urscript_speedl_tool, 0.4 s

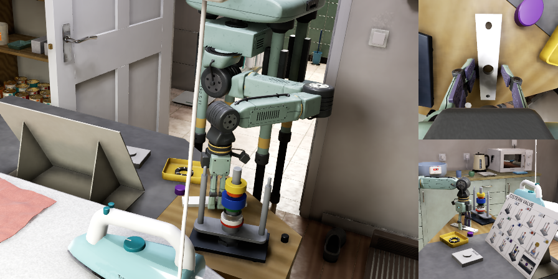R 75 739 1180, 0 100 0, -13 0 99, 54. Camera 760, 3 43 90, 100 -8 0

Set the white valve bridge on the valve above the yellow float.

speedl(in_tool([0.000, 0.000, 0.001, 0.00, 0.00, 0.00]), a=5)
rq_move(187)
